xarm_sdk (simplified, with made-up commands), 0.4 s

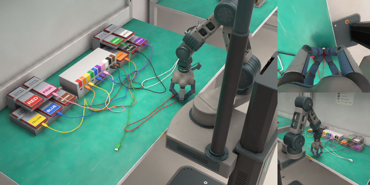R 259 -136 18, -1 1 -100, -46 89 1, 12, tips 0 -15 156, 15 0 156, 0 16 157, -15 0 157. Base. Camera -368 1107 1201, 44 -63 -64, -82 -58 0
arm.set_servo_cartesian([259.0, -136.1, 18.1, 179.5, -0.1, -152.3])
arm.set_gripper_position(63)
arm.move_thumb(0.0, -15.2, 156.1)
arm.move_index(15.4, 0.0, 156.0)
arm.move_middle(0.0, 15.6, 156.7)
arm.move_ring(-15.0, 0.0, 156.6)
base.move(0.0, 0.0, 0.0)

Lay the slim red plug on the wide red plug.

arm.set_servo_cartesian([263.6, -134.3, 22.9, 180.0, 0.0, -151.4])
arm.set_gripper_position(0)
arm.move_thumb(0.0, -9.0, 152.8)
arm.move_index(5.2, 0.0, 150.8)
arm.move_middle(0.0, 3.4, 150.5)
arm.move_ring(-3.1, 0.0, 150.9)
base.move(0.1, 0.0, 0.0)
